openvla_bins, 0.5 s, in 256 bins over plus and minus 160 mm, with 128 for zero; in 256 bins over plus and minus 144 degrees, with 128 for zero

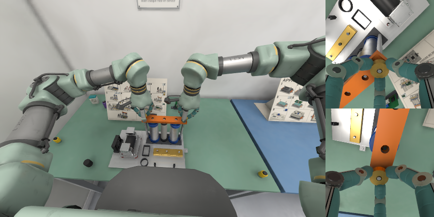R 107 40 516, 0 70 72, 37 -67 65, 21, tips 0 -20 146, 16 9 146, -14 9 145. L -90 34 524, 0 69 72, -94 -25 24, 22, tips 0 18 146, 16 -11 146, -16 -9 145. Base. Camera 1490, 0 -70 -72

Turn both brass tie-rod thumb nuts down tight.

128 128 128 128 167 169 10 128 129 127 126 127 126 130 126 127 128 128 128 128 167 169 12 128 125 127 125 131 126 132 130 125 128 128 128
